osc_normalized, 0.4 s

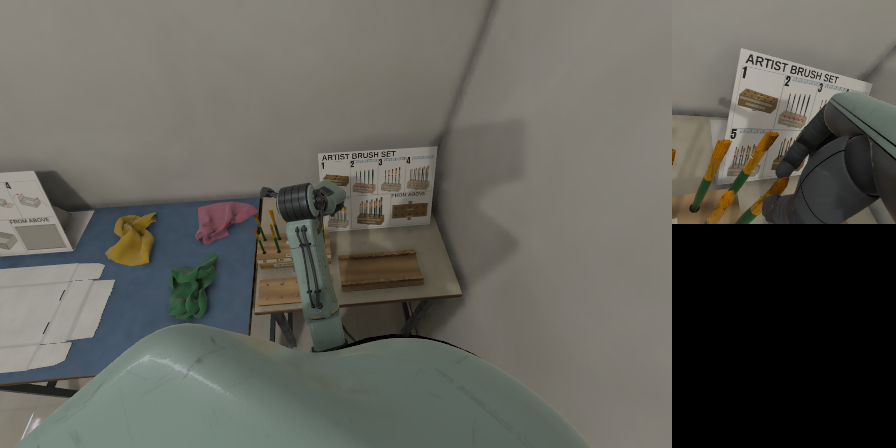R 441 397 1031, 4 14 -99, 99 13 6, 10, tips 19 36 149, 21 76 150, 8 53 88, -14 49 80. Base. Head 40 54. Camera 86 46 1677, 45 37 -81, 64 -77 0

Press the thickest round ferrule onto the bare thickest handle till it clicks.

[-0.155, -0.156, 0.288, 0.064, 0.032, 0.041, 0.74, 0.000, -0.026, -0.001, -0.002, 0.026, 0.000, 0.000, 0.000, 0.000, 0.000, 0.000, 0.000, 0.000, 0.000, 0.000, 0.000, 0.000]
